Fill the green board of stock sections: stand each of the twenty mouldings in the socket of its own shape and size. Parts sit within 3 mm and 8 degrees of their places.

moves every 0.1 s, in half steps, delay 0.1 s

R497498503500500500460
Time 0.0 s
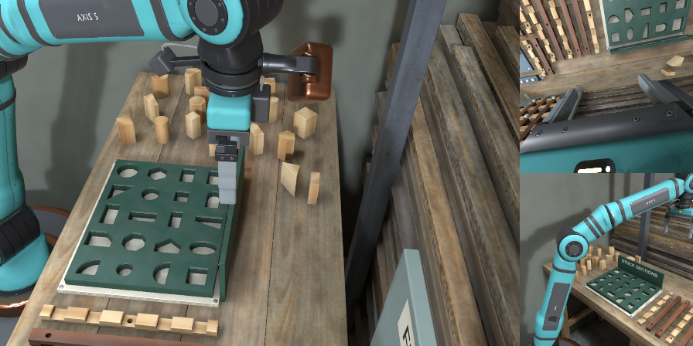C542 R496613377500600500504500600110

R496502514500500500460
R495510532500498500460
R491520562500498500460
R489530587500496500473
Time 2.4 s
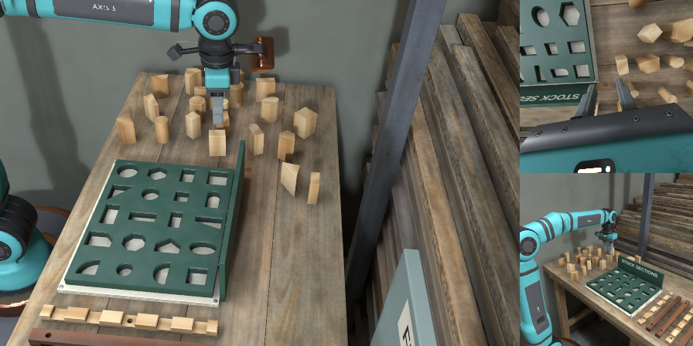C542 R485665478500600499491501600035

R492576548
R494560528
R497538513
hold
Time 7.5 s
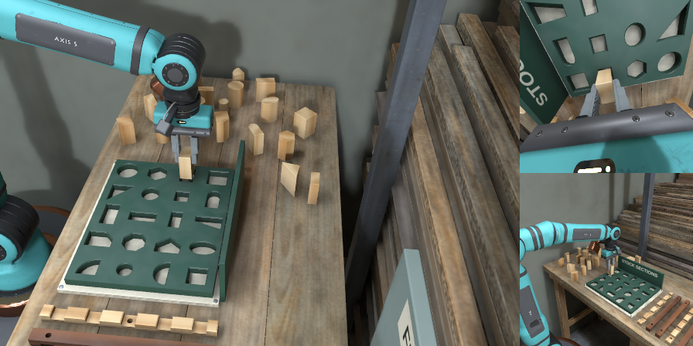C542 R469680458500600500400500508024

hold
R498500501
hold
R498504501
R498506501
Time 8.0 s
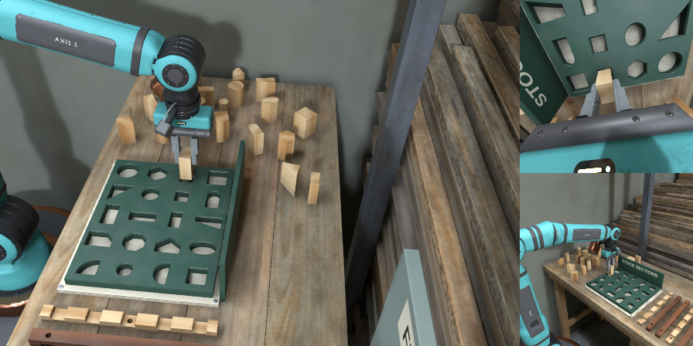C542 R469680459500600500400500508024

R498510501
R498512501
R498512501
R498512501
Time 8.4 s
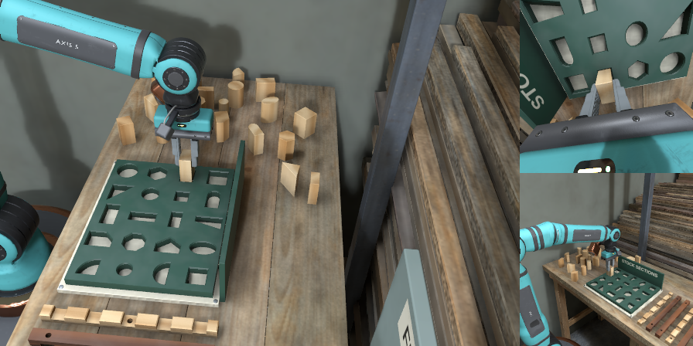C542 R469682459500600500400500508024

R497512500
R497512500
R499512498
hold
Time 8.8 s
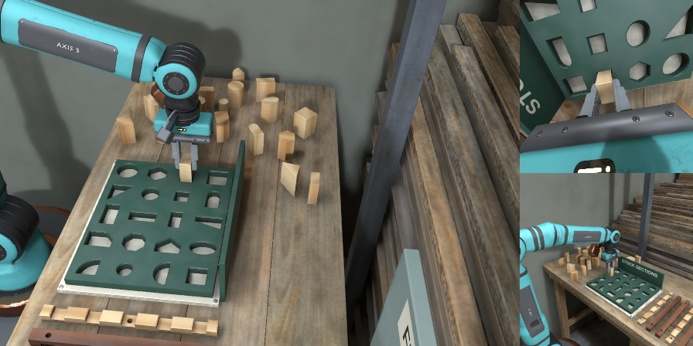C542 R469684459500600500400500508024

R498504501
R498500501
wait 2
R497500500500500500519
hold
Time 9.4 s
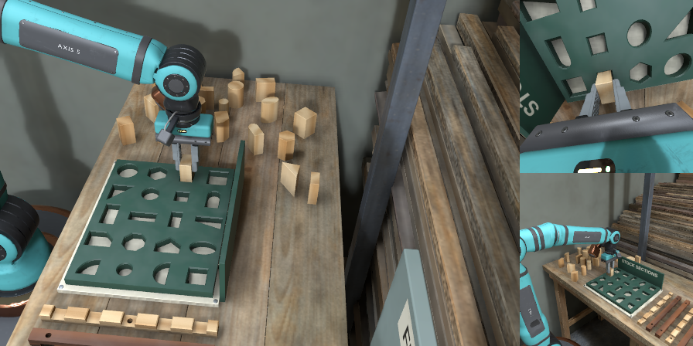C542 R469685459500600500400500508024

hold
hold
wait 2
R498480501
R498460501
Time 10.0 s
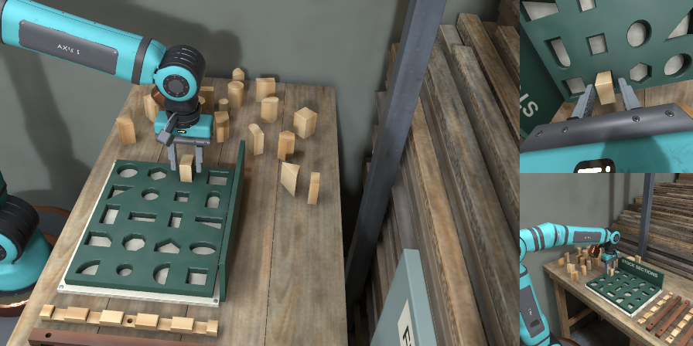C542 R469685459500600500400500508043

R493436511502506499500
R485424525502512499500
R469436557500528500500
R456458585500540500500
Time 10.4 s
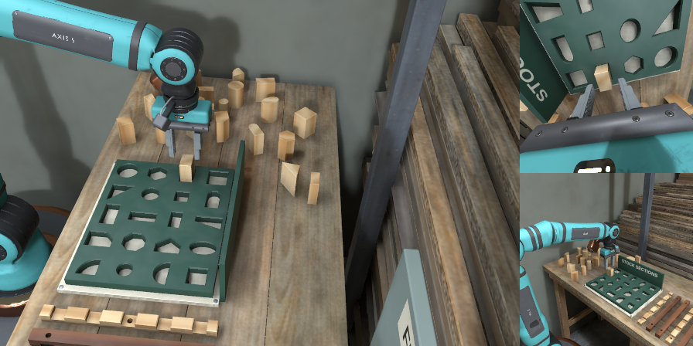C542 R468676461500600501401500512043

R447486606500550500500
R444502611500554500500
R442512612500556500500
R442518609500554500500
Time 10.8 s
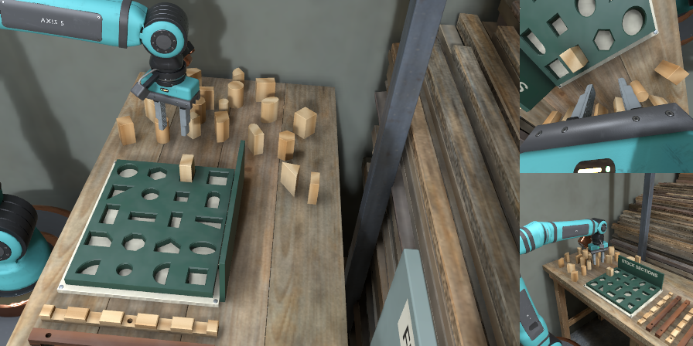C542 R460673478500600500408500539043

R448520600502548499500
R456522585502542499500
R468524562503530500500
R477524542503520500500
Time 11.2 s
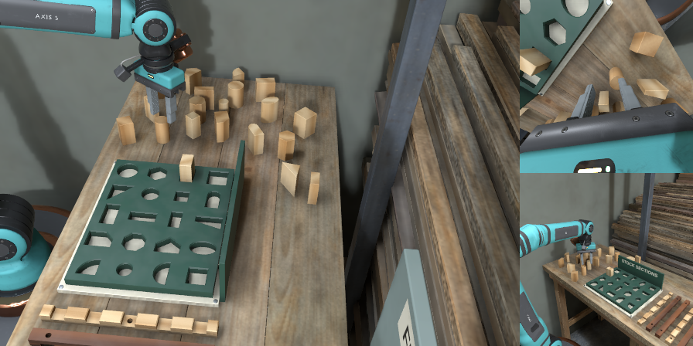C542 R452676494501600499422501562043

R487518521
hold
hold
hold
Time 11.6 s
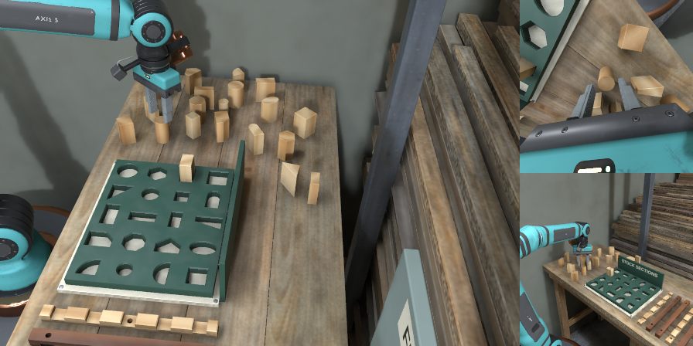C542 R450679498500600500426500567043

R500516500
R500534500500502500500
R500542500
R498536501
R498524501
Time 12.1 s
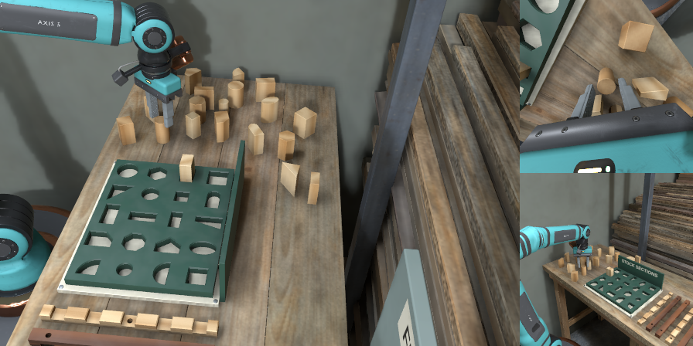C542 R451684498500600500426500568043

R497516500
hold
hold
hold
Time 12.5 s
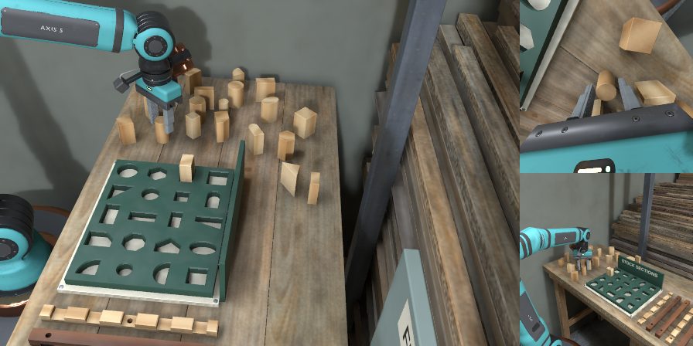C542 R450688498500600500427500568043

hold
R498498501500500500460
R498498501500500500460
R498498501500500500462
hold
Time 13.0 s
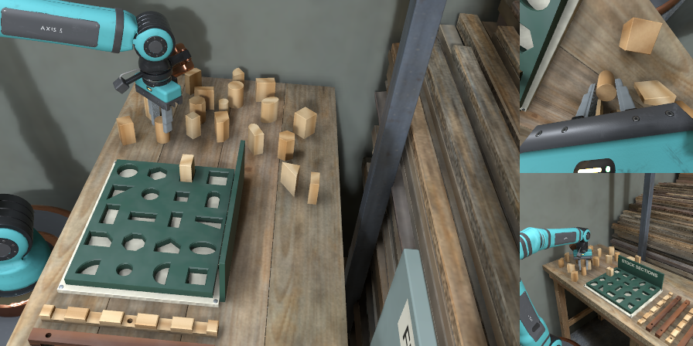C542 R450688498500600500427500568032

R499498498
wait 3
R497478497
R500460490
R498446460500502500500
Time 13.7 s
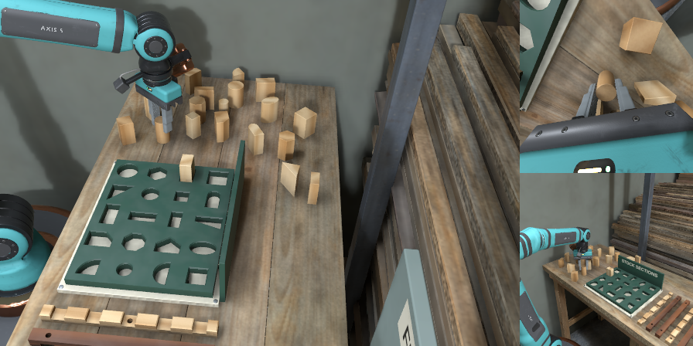C542 R451687498500600500427500568032

R500448425500504500500
R501458391500508500500
R503470371499510498500
R502480361499510498500
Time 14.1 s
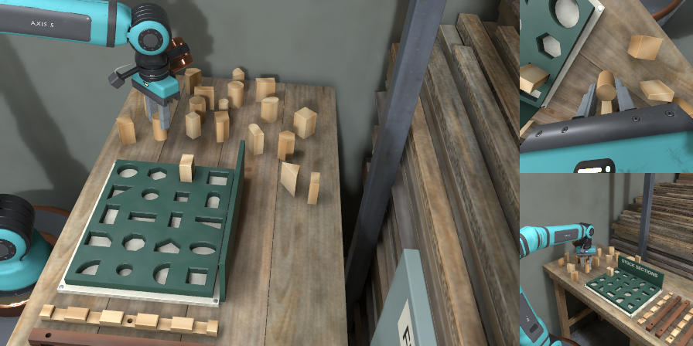C542 R451679488500600501428499569032

R501484357497510500500
R501488357497508500500
R503492358497508500500
R501498369497508500500
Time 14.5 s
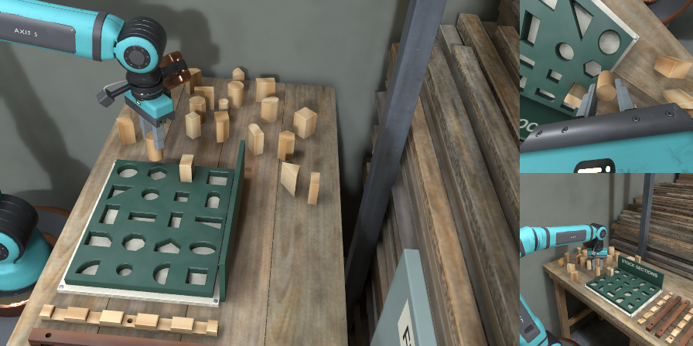C542 R451676465500600501432499573032

R501506388497508500500
R499518423
R499526457
R499524483
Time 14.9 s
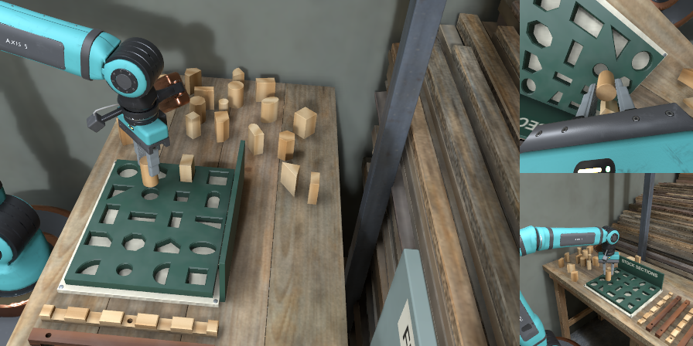C542 R452677446501600501435500576032

hold
hold
hold
hold
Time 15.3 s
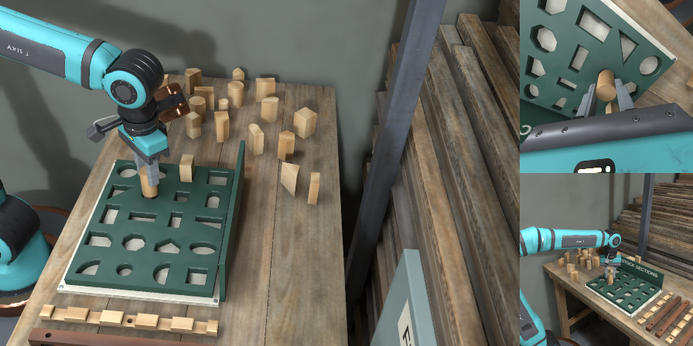C542 R452680444501600500435500576032

hold
R497500500
R497504500
R497508500
R498512501
R498512501
R498514501
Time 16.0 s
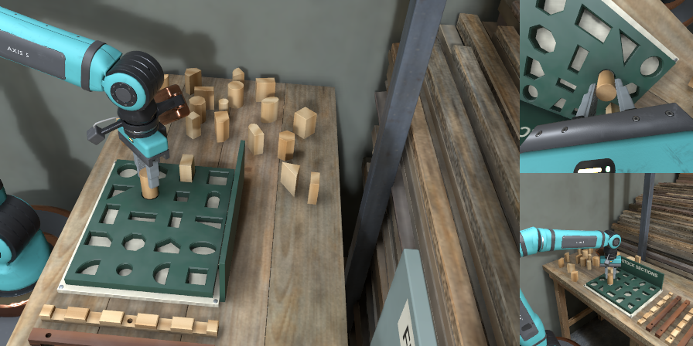C542 R452681444501600500435500576032

R497512500
R497512500
R498512501
R498510501
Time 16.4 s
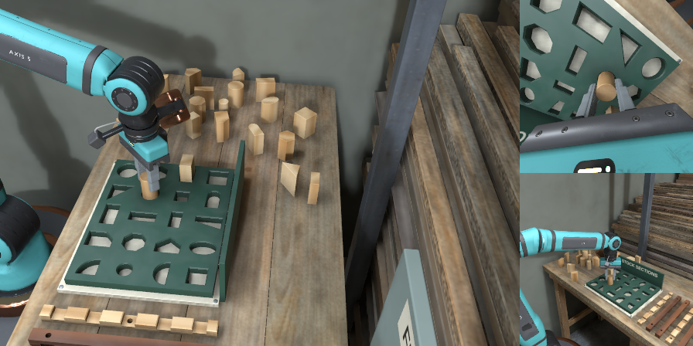C542 R451684444500600500435500576032

hold
hold
R497502500500500500510
hold
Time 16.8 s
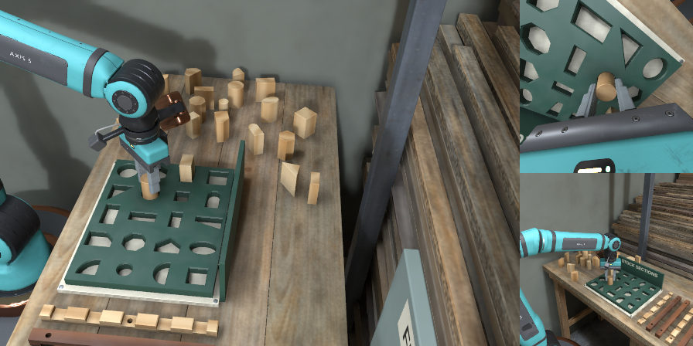C542 R452685444501600500435500576032

hold
hold
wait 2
R498478501
R498456501
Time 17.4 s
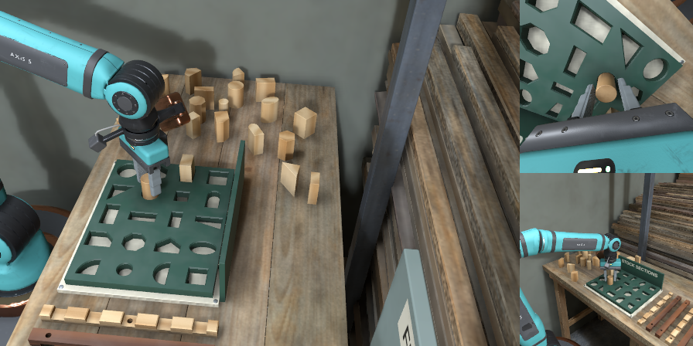C542 R451686444500600500435500576042

R497424503
R493406511500502500500
R478416546501506502500
R462442583501512502500
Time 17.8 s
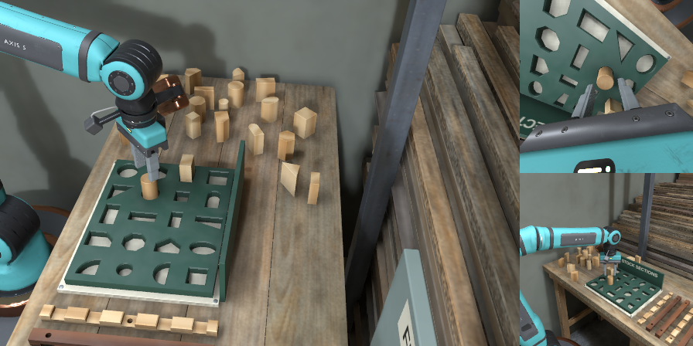C542 R451674445500600500436500577042

R449476612500516500500
R444498624500518500500
R444514627500518500500
R443522629502518499500
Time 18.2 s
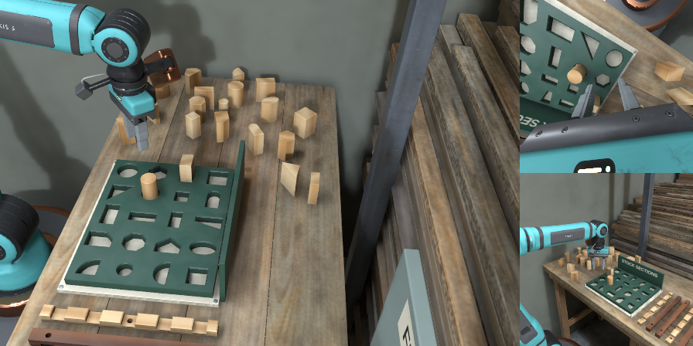C542 R444669462500600500443500582042

R442526628502518499500
R442526625503518500500
R448528613503516500500
R456530598503514500500
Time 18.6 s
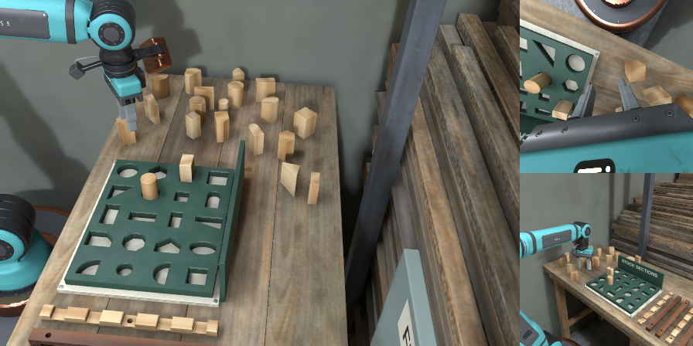C542 R435673483500600499451501587042

R467530574503510500500
R478528549503508500500
R488520526
hold
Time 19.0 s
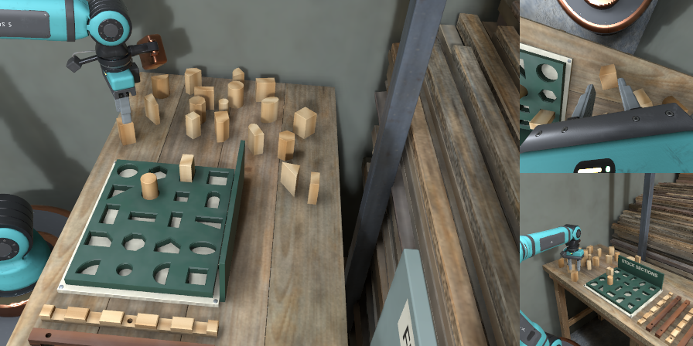C542 R430678495500600500457500590042

hold
R497500500500500500500
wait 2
R498516501
R498534501500502500500
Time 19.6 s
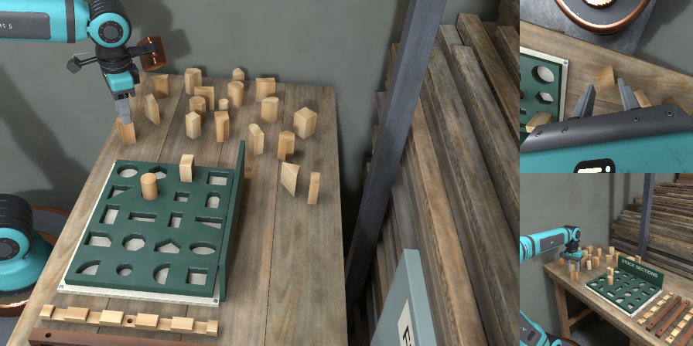C542 R429679496500600500457500590042

R498542501
R499536498
R499526498
R499518498
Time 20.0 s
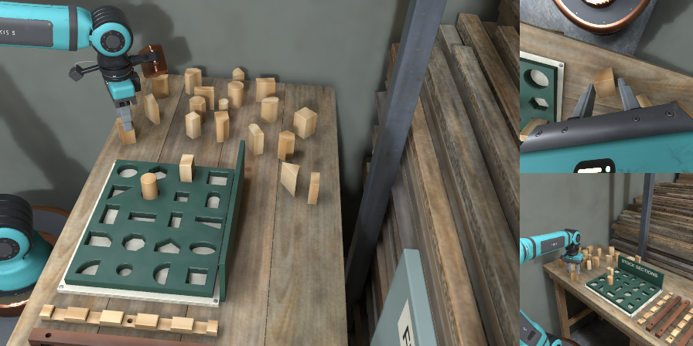C542 R429685496500600500458500591042

hold
R498502501
hold
hold
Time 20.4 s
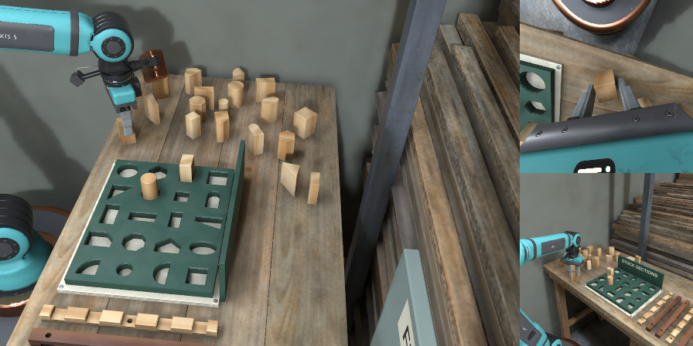C542 R429688496500600500458500591042

R497498500500500500460
R497498500500500500460
R499498498500500500461
R500498500
hold
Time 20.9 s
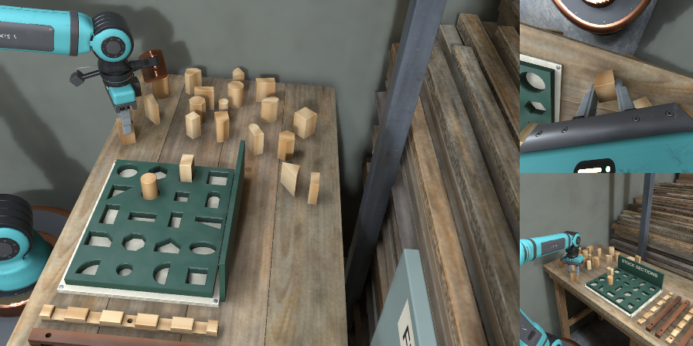C542 R429688496500600500458500591031

hold
hold
R497476500
R500454497
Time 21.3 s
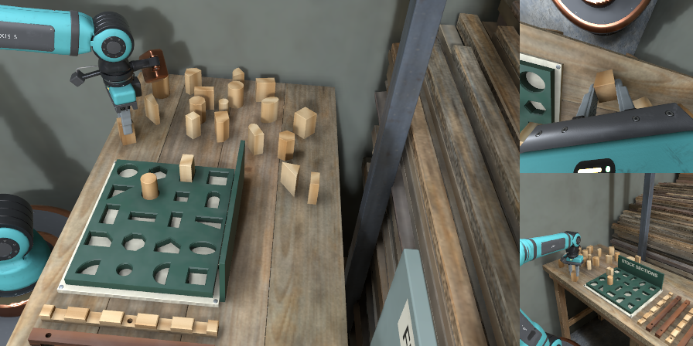C542 R429688496500600500458500591031

R506422485500502500500
R513406469500504500500
R529408437500510500500
R543424410500514500500
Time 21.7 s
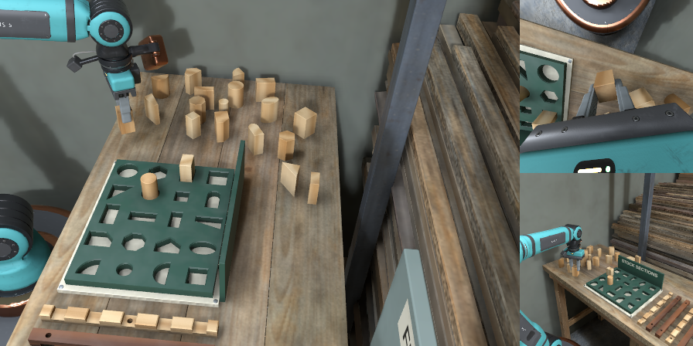C542 R431676493500600501459499591031

R555450387497516500500
R561472375497518500500
R564488370497518500500
R566494366497518500500
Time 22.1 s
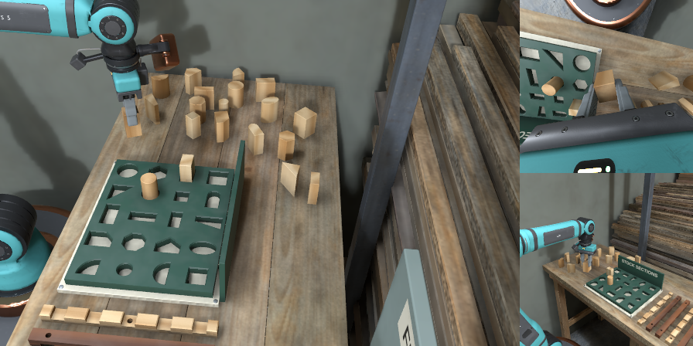C542 R440667475500600501468499595031

R566498366497518500500
R564498364497518500500
R563498365497520500500
R563496365497520500500
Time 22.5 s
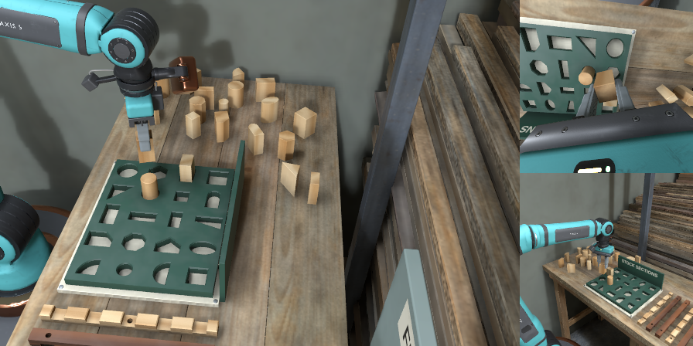C542 R450667453500600501478499597031

R564496367497520500500
R566498366497518500500
R566498366500518500500
R564498367500518500500
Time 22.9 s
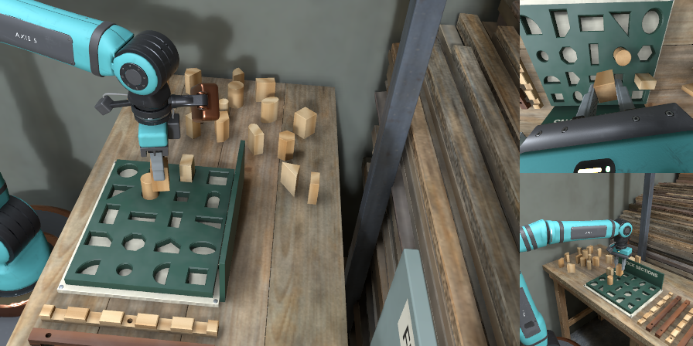C542 R461666431500600501489499599031

R564498367499520498500
R565502369497520500500
R564512370497518500500
R561528375498516501500
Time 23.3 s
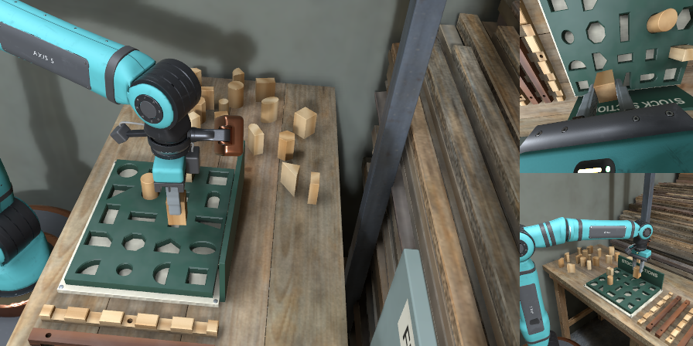C542 R472666409500600501500499600031

R550550400498514501500
R534566428497510500500
R518566462
R506554485499502498500
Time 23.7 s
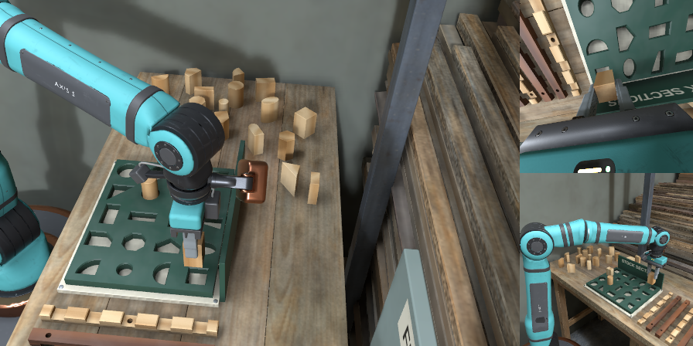C542 R480674393500600501508499600031

R500532497
hold
hold
hold
